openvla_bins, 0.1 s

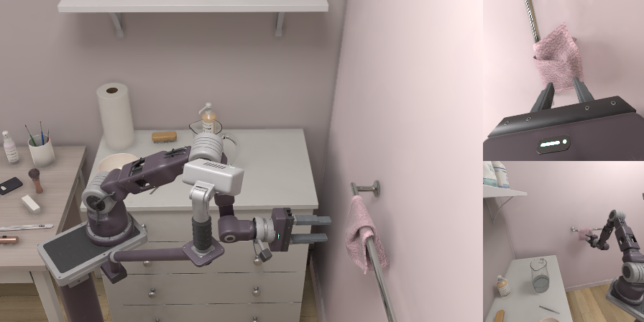R 219 181 1395, 98 1 18, -11 85 52, 46. Camera 1211, 1 -79 -62

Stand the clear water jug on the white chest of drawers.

122 119 137 121 124 117 107
